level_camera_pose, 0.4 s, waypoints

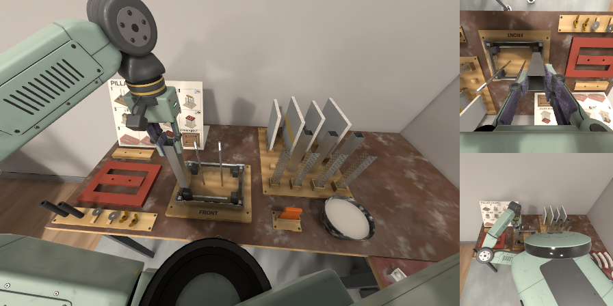R -153 282 289, 0 100 1, -100 0 8, 27. Base. Head -17 47. Camera 528, 0 73 68, 100 0 0
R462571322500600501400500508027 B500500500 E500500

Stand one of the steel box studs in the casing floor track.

R462571318500600500400500508015
